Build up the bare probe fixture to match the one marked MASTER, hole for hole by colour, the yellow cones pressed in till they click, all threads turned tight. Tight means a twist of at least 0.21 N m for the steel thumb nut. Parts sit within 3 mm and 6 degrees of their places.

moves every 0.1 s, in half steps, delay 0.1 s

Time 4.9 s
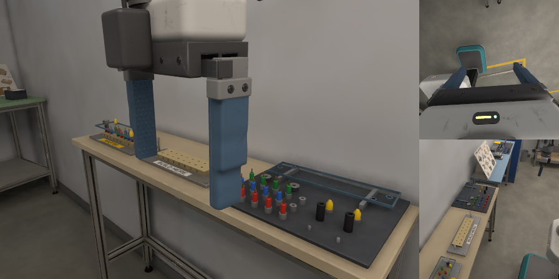C518 R493529310500600500560500420110e403449325

hold
B503500500
B510500500
B519500500
B528500500
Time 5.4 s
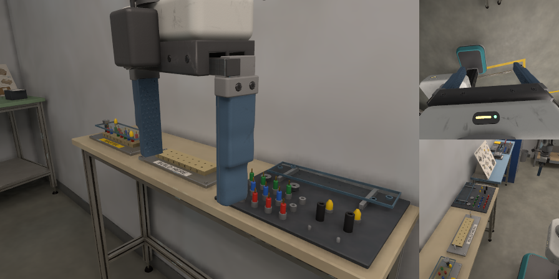C518 R495528312500600500560500420110e405449326

B536500500
B542500500
B546500500
B549500500
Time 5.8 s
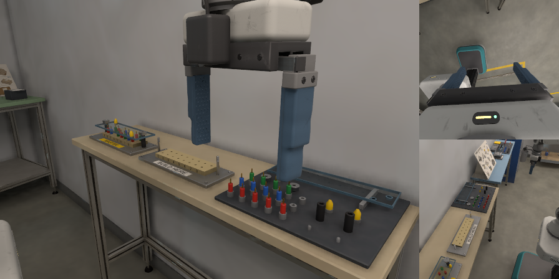C518 R508529322500600500560501420110e417449335

B549500500
B546500500
B541500500
B535500501
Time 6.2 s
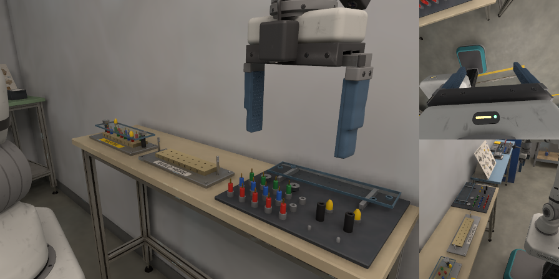C518 R525529334500600500560501420110e433449348

B527500501
B517500501
B508500501
hold
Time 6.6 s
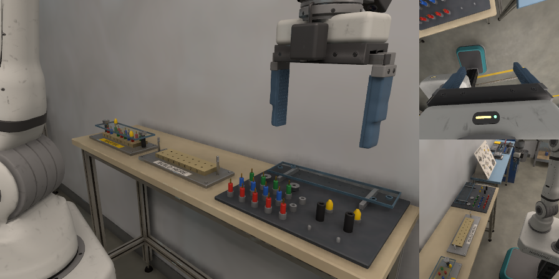C518 R533529340499600500560501420110e442449355

hold
hold
R512512522500498500460 B500500500
R523524549500496500460
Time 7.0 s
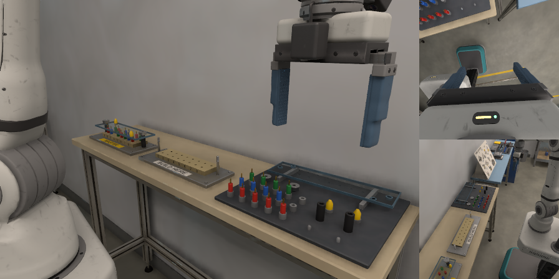C518 R533529341500600500560500420110e443449355

R535536571500494500460
R539540583500494500460
R542544588500494500460
R542544588500494500460
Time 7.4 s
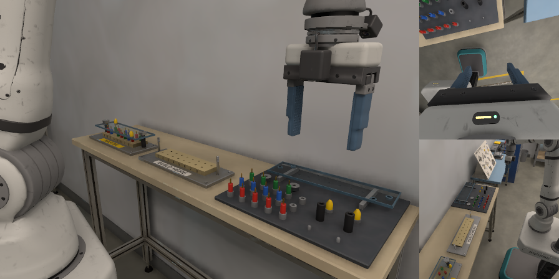C518 R540537357499600500563500423077e450450358

R542544588501494498460
R542544588501494498464
R544544589502492499500
R544546589502492499500
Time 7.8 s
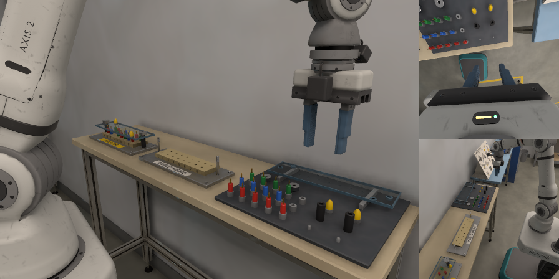C518 R549546376500600499567500426041e461454363

R541550584501494498500
R537558578500496500500
R529576561500496500500
R522588544502496499500
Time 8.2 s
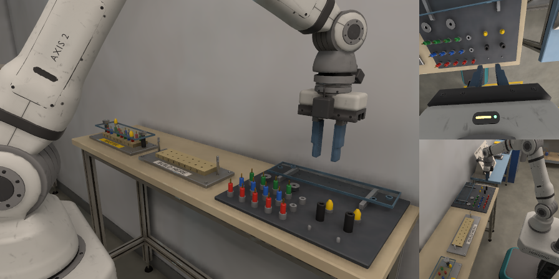C518 R558559393499600499570500429028e474461371

R511580524
R504564507
R500536500
hold
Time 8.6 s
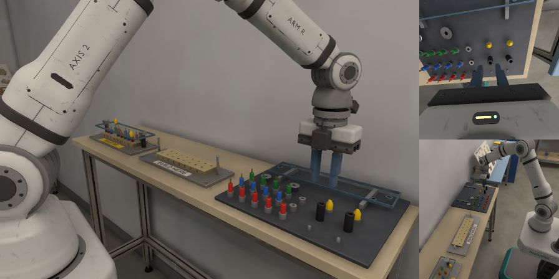C518 R560575398500600500571500430028e482467376

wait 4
R500500500
hold
hold
hold
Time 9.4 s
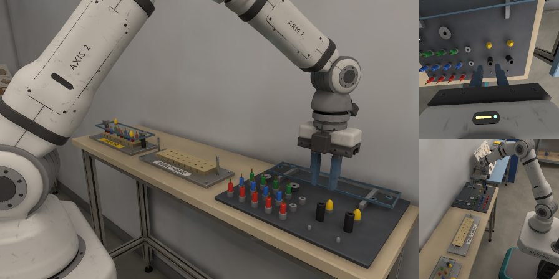C518 R560575398500600500571500430028e483468376

hold
R498526493
R497552489
R497564491
R497558495
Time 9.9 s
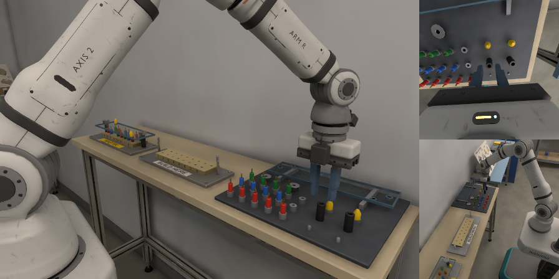C518 R560582396500600500571500430028e485469376

R498534499
R498512499
hold
hold
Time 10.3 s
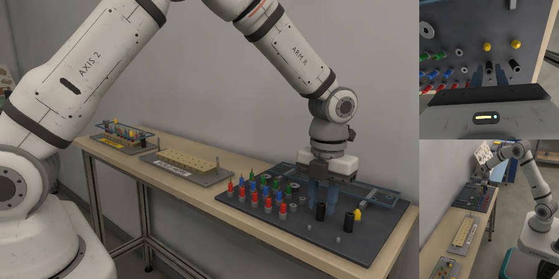C518 R559589396500600500571500430028e488472377

R500500500500500500472
hold
hold
hold
hold
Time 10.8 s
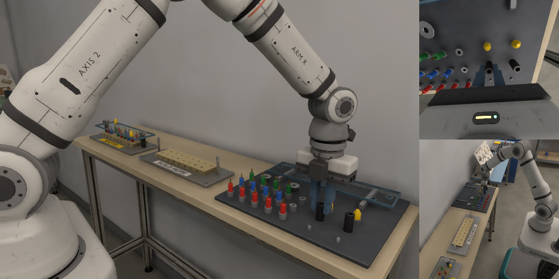C518 R559589396500600500571500430018e488472377

hold
R500494500
R500470500
R500442500
R495416503
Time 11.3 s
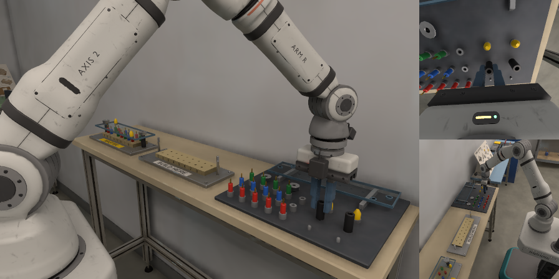C518 R559586396500600500571500430017e487471376

R488406511
R468424536
R446452559
R433480574
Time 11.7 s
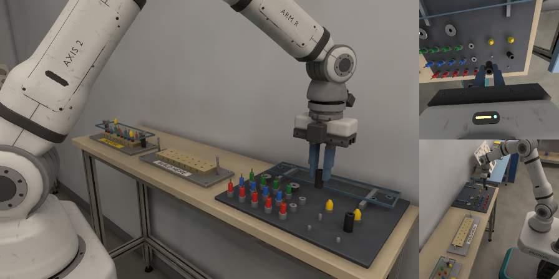C518 R556569400500600500571500430017e478464375

R428494576
R426500578
R426500578
R426500578
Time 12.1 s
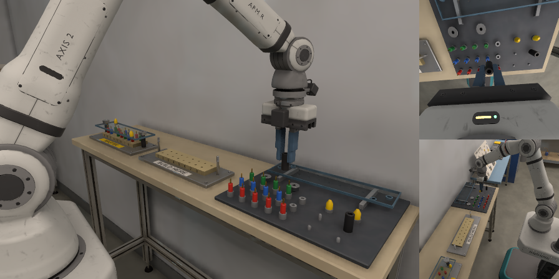C518 R541566416500600500571500430017e468460380

R428500578
R428500578
R428500578
R428500578
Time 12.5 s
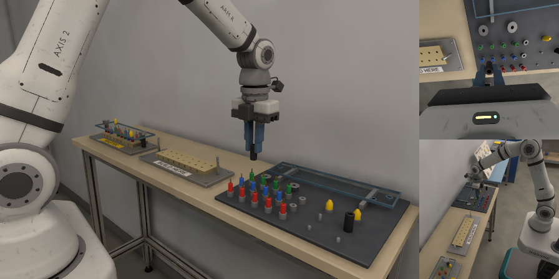C518 R525566433500600500571500430017e461458386

R428500578
R426500578
R425500580
R427500580
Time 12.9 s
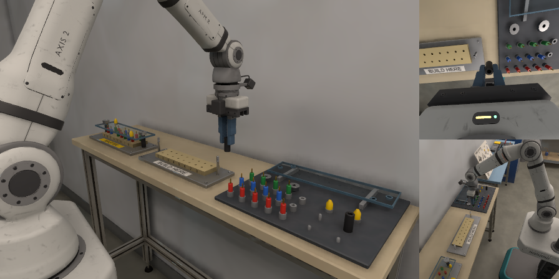C518 R509566450500600500571499430017e455458392

R428500578
R428500578
R428500578
R428500578
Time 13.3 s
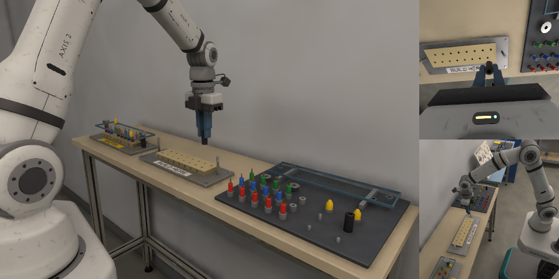C518 R493566467500600500571499430017e450459400

R428500578
R428500578
R426500578500502500500
R428500578
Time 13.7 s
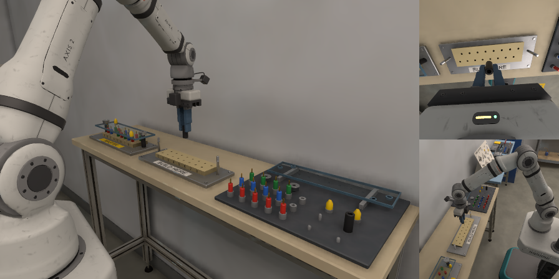C518 R478566484500600499571499430017e445463409

R428500578
R428500578
R429502574
R448518555
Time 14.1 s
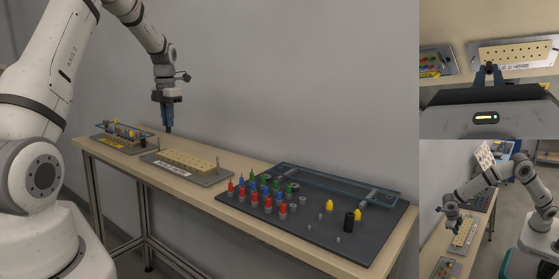C518 R462566501501600499570499429017e440469420

R469530532
R489522515
R497508503
hold
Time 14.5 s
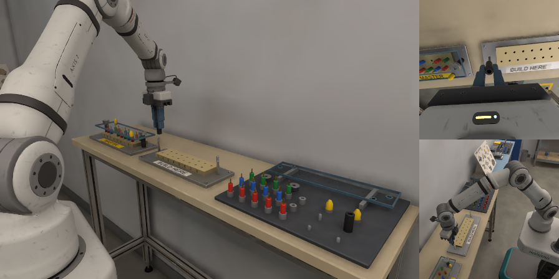C518 R454571510501600499570499429017e437474426

hold
hold
hold
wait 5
R496500493
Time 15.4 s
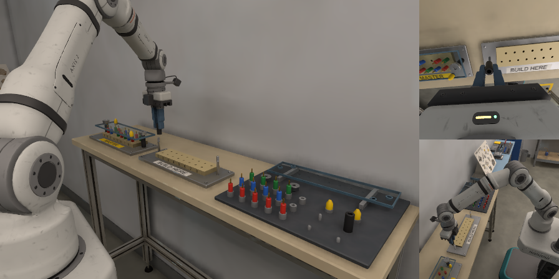C518 R454571510500600499570499429017e437474426

R493502488
R494506492
R499510498
R500518500
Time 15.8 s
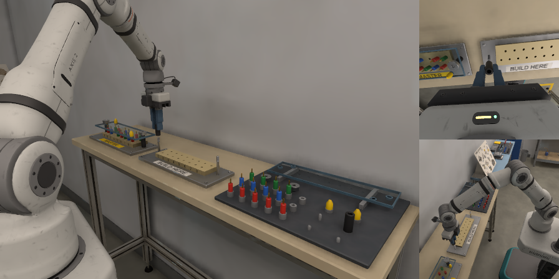C518 R453572508501600500570499429017e436473425

R500520500
R500520500
R500518500
R500518500
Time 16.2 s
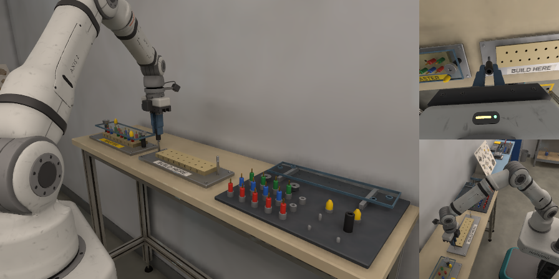C518 R453576508501600499570499429017e437475427

R500518500
hold
hold
hold
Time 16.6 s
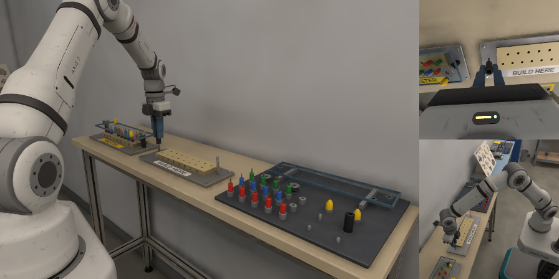C518 R453579508500600499570499429017e437476428

R500500500
R500502500
R500512500
R500524500
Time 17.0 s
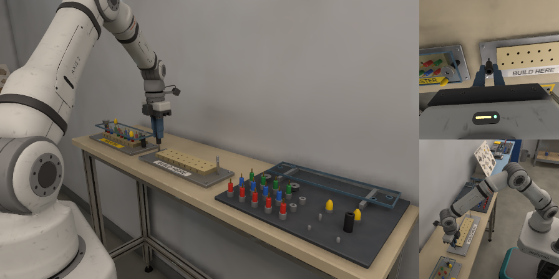C518 R453580508501600499570499429017e437476428

R500532500
R500534500
R500530500
R500524500
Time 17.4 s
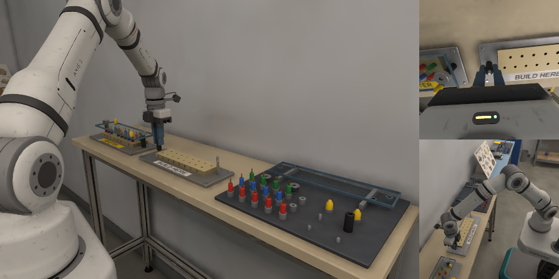C518 R453587508500600499570499429017e437478430

R500512500
hold
hold
R500504500499500502510
R500504500499500502509
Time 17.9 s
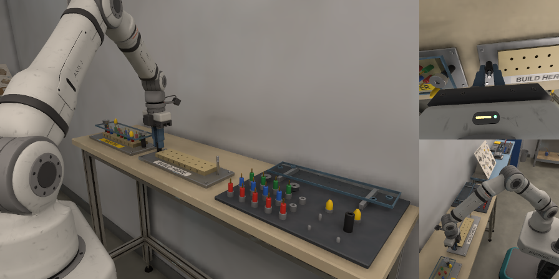C518 R453588508501600499570499429017e438479431

R498504499500500500500
hold
R500482500
R502456501
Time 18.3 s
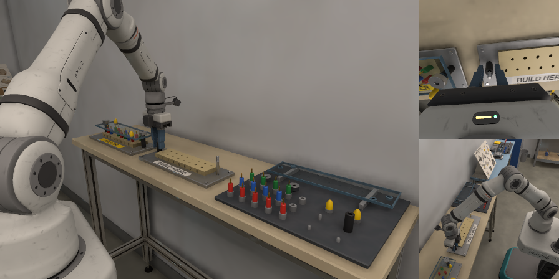C518 R453589508500600499571500429026e438480431

R509436492
R520426477
R539442455
R559472437
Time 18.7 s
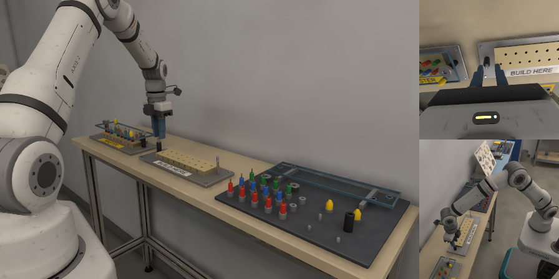C518 R455577506500600500571500429026e438474426

R571494426
R574500422
R574500422
R572500422
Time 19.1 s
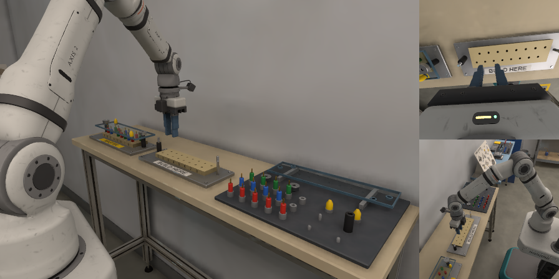C518 R469573491500600500571500429026e443467415

R574500424
R574500424
R574500422
R572500422
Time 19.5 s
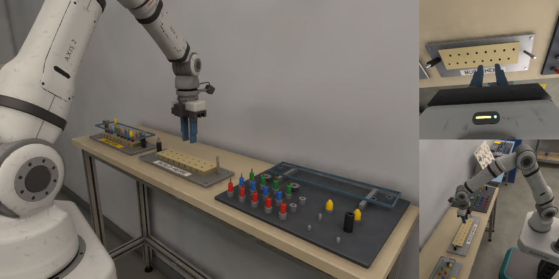C518 R485574475500600500571500429026e449462406

R572500424
R574500424
R574500422
R572500422
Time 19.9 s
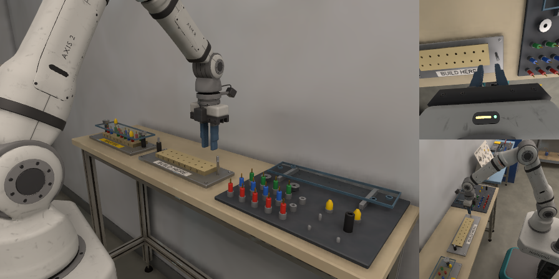C518 R501574458500600500571500429026e455460398

R572500424
R574500424
R574500422
R572500422
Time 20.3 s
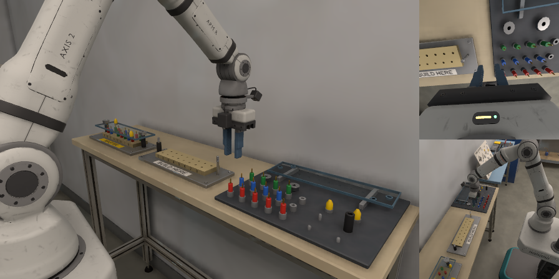C518 R517574441500600500571500429026e461460391

R572500424
R574500424
R574500422
R574500422
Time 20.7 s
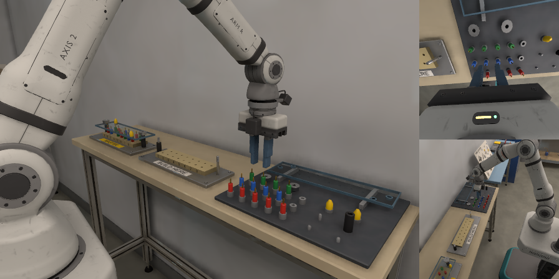C518 R533574424499600500571501429026e468461385

R574500424
R574500424
R572498424498498499500
R572500422
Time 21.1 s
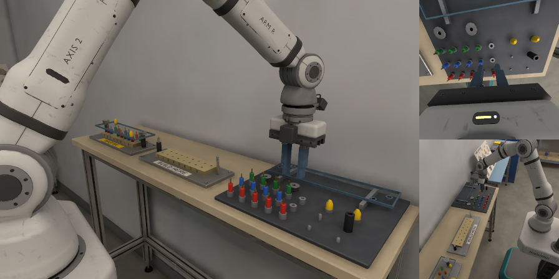C518 R549574408499600500571501429026e476464379

R574500422
R574502422
R559514437
R535534462
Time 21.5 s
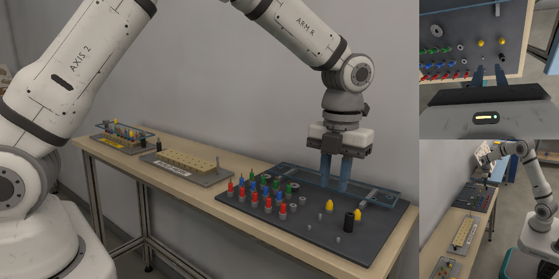C518 R565574391499600500571500430026e486469373

R515538486
R506524495
R501510498
hold
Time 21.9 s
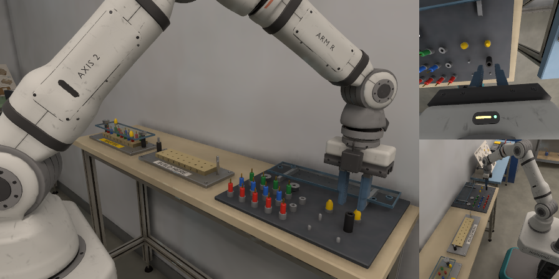C518 R570581385499600500571500430026e491473371

hold
hold
hold
R499516502500500500503
R499532502
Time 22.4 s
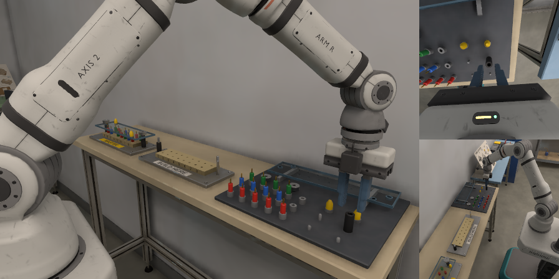C518 R570581385500600500571500430026e491474371

R501536502
R500532500
R500520500
hold
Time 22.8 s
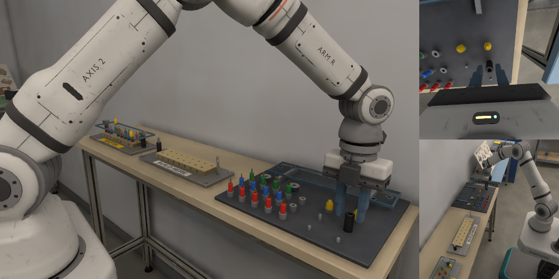C518 R570588386500600500571500430029e494476372

hold
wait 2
R498500499500500500471
hold
hold
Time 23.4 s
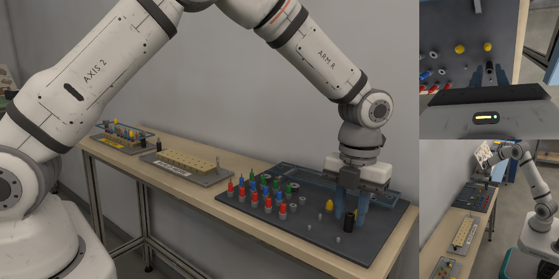C518 R570589386500600500571500430029e494477372

hold
hold
hold
R500494500
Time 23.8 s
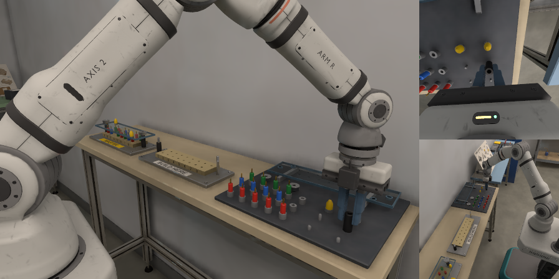C518 R570589386500600500571500430017e494477372

R500472500
R500442500
R495416503
R488406511
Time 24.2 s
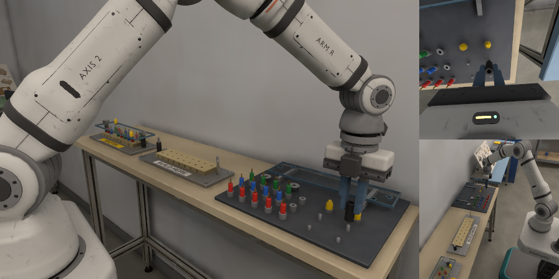C518 R570580386500600500571500430017e492474372

R468424536
R446454561
R431480573
R428492576
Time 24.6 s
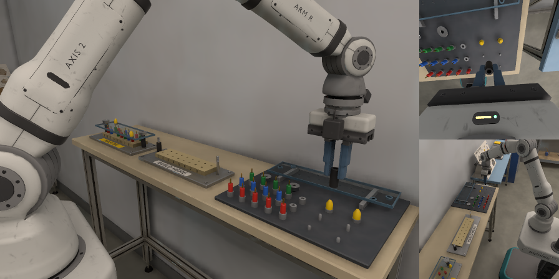C518 R561567395500600499571499430017e482466373

R428498578502500501500
R429500581
R427500580
R428500578
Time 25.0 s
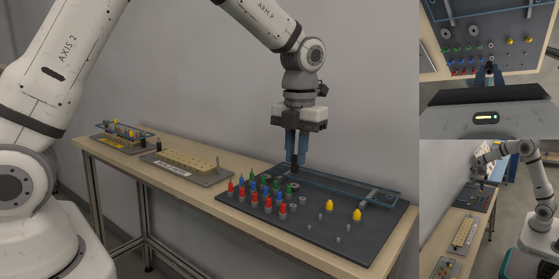C518 R546566412500600500571500430017e472461379

R428500578
R428500578
R428498578
R428498578
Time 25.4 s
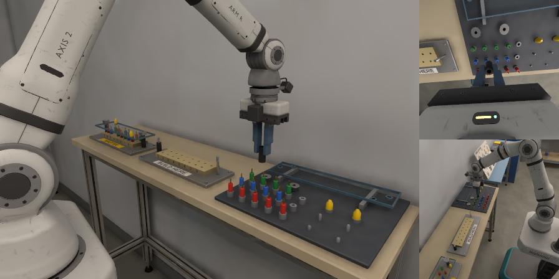C518 R530566429500600499571499430017e464459385

R427500580
R427500580
R428500578502500501500
R431502573
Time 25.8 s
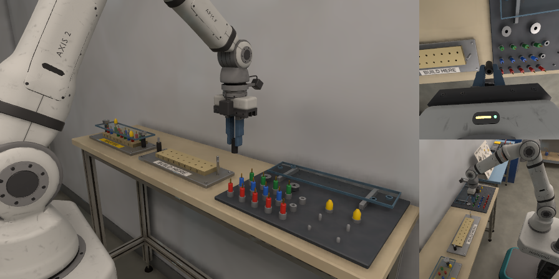C518 R514566447500600499571499430017e458458390

R449516556
R470530535
R488524513
R497508503
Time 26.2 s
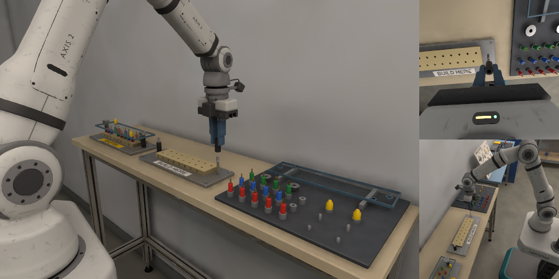C518 R505570457500600500571500430017e455460396

hold
hold
hold
hold
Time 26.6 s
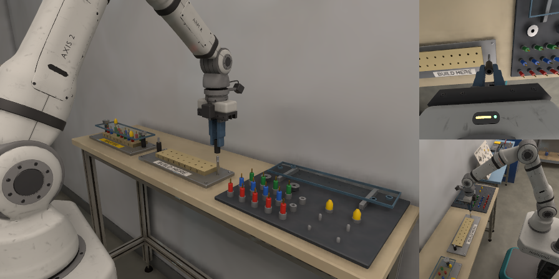C518 R505571457500600500571500430017e455460397

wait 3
R501506498
R502514501
R502518501
R502520501
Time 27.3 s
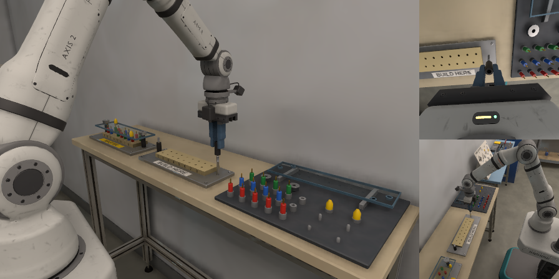C518 R505573457500600500571500430017e456460398

R500520500
R500520500
R500518500
R500516500
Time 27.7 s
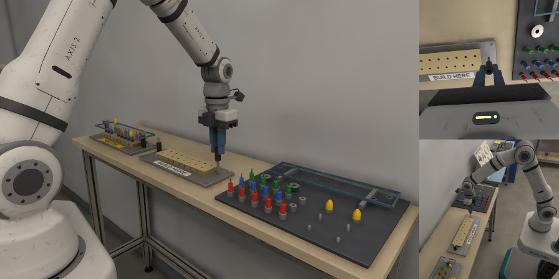C518 R505577457500600500571500430017e457462399

R498510499
hold
hold
hold
R500512500
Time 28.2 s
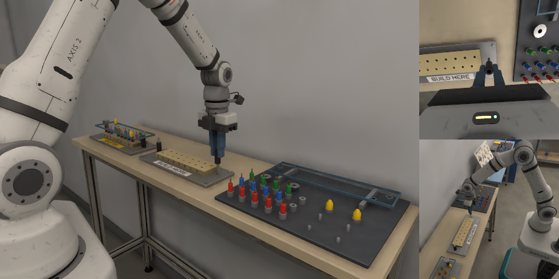C518 R505579457500600500571500430017e458462400

R500526500
R500534500
R500534500
R500528500
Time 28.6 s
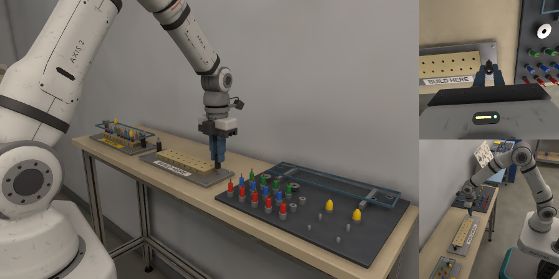C518 R505584457500600500571500430017e459464402

R500522500
R500512500
hold
hold
